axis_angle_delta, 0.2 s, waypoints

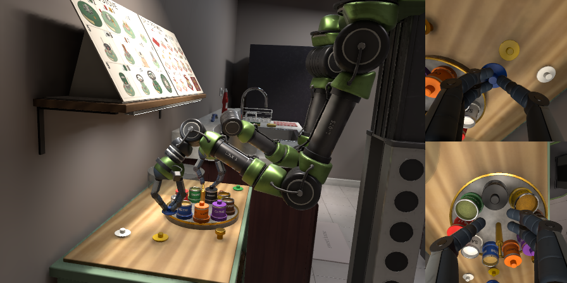R 479 -63 116, 0 1 -100, -98 19 0, 33, tips 0 -25 145, 12 25 146, -12 25 147. L 562 174 101, 0 0 -100, 88 47 0, 5, tips 0 9 145, 12 -13 146, -12 -12 146. Base. Camera 294 1088 477, 15 -97 -18, -99 -16 5

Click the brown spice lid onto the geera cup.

right position: -1.7 -6.8 -1.2; rotation: -0.15 0.08 -0.99 3.0; gripper: 3.3; thumb: 0.0 0.0 0.0; index: 0.0 0.0 0.0; middle: 0.0 0.0 0.0
left position: -1.2 -4.7 1.0; rotation: -0.80 0.59 -0.15 0.2; gripper: 0.0; thumb: 0.0 -0.9 -0.4; index: 0.0 0.8 -0.3; middle: 0.0 0.7 -0.2
base: 0.0 0.0 0.0
